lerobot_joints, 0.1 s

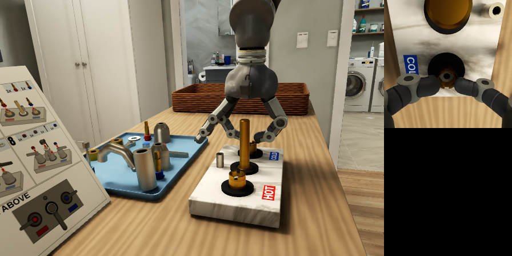R joints 34 22 29 131 -31 33 0, 471 -54 908, 2 0 -100, 100 7 2, 17, tips 0 -22 158, 30 113 166, 0 18 160, -30 113 166. Torso joints 778. Base. Camera 327 537 1117, 43 -86 -28, -90 -43 -5
{"j1.pos": 34.3, "j2.pos": 22.3, "j3.pos": 29.1, "j4.pos": 131.4, "j5.pos": -31.2, "j6.pos": 33.4, "j7.pos": 0.4, "grip.pos": 11, "thumb_x.pos": 0.0, "thumb_y.pos": -22.1, "thumb_z.pos": 157.9, "index_x.pos": 30.3, "index_y.pos": 113.5, "index_z.pos": 166.0, "middle_x.pos": 0.0, "middle_y.pos": 18.0, "middle_z.pos": 160.4, "ring_x.pos": -30.3, "ring_y.pos": 113.4, "ring_z.pos": 165.9, "t1.pos": 777.5, "forward.pos": 0.0, "left.pos": 0.0, "turn_left.pos": 0.0}

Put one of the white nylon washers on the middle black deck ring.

{"j1.pos": 34.3, "j2.pos": 22.4, "j3.pos": 29.1, "j4.pos": 131.4, "j5.pos": -31.2, "j6.pos": 33.4, "j7.pos": 0.4, "grip.pos": 15, "thumb_x.pos": 0.0, "thumb_y.pos": -24.3, "thumb_z.pos": 157.9, "index_x.pos": 30.3, "index_y.pos": 120.5, "index_z.pos": 161.0, "middle_x.pos": 0.0, "middle_y.pos": 22.2, "middle_z.pos": 160.5, "ring_x.pos": -30.3, "ring_y.pos": 120.4, "ring_z.pos": 160.9, "t1.pos": 777.5, "forward.pos": 0.1, "left.pos": 0.0, "turn_left.pos": 0.0}
